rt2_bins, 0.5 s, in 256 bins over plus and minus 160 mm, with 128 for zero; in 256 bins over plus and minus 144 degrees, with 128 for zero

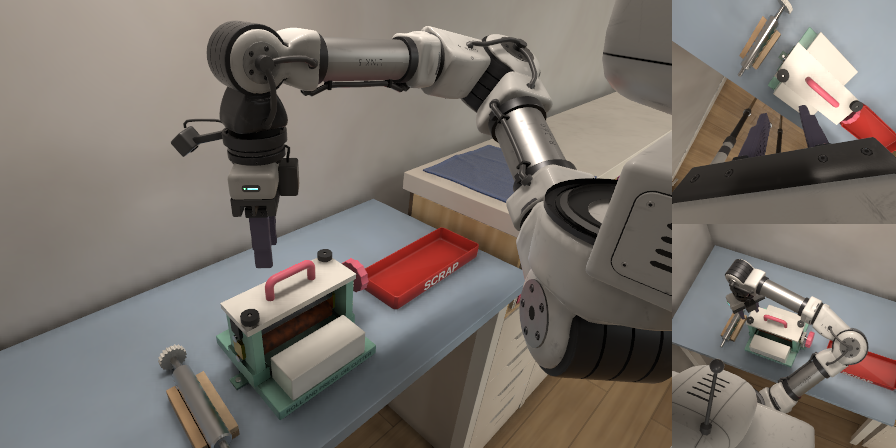R 571 136 267, -1 0 -100, 77 -64 -1, 42. Base. Camera 182 360 555, 65 -57 -50, -66 -75 0

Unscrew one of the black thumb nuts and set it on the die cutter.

0 137 135 102 128 128 79 159 128 128 128
